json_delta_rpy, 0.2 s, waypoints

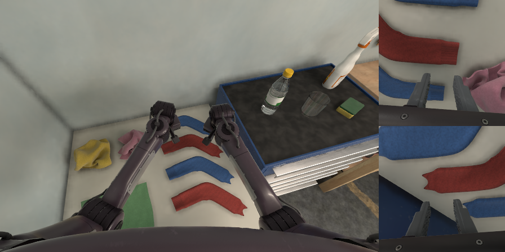R 532 -121 910, 12 -7 -99, 51 86 0, 35. L 552 101 911, 16 7 -98, -41 91 0, 35. Base. Head 0 54. Camera 128 0 1581, 58 0 -82, 0 -100 0

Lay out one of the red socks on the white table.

{"right": {"position": {"x": 0.6, "y": -0.1, "z": -29.2}, "rotation": {"roll": -0.3, "pitch": 0.3, "yaw": 0.8}}, "left": {"position": {"x": -0.4, "y": 0.3, "z": -29.9}, "rotation": {"roll": -0.3, "pitch": -0.1, "yaw": -0.4}}, "base": {"forward": 0.1, "left": -0.2, "turn_left": 0.0}}
